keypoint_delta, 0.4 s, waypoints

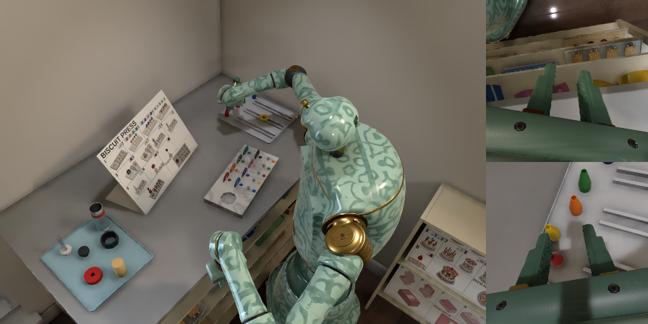R -23 1128 1449, 8 71 70, 99 0 -12, 36. L -26 1110 537, 0 100 0, -89 0 -47, 26. Base. Camera 1215, 2 73 68, 100 -2 0

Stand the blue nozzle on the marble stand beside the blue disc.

R576510619547501503540501474 L500500500 B500500500
